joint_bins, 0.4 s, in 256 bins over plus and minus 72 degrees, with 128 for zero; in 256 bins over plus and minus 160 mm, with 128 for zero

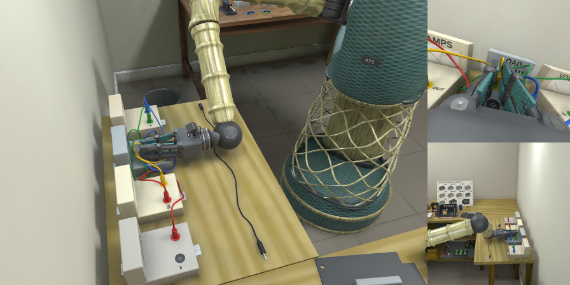R joints 110 32 38 99 15 90 132, 938 -352 65, 79 -61 0, -61 -79 -1, 11. Torso joints 496. Base. Camera 1343 183 688, -59 -44 -68, -60 80 0

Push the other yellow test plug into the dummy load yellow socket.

128 128 128 128 128 129 128 50 129 128 128 128
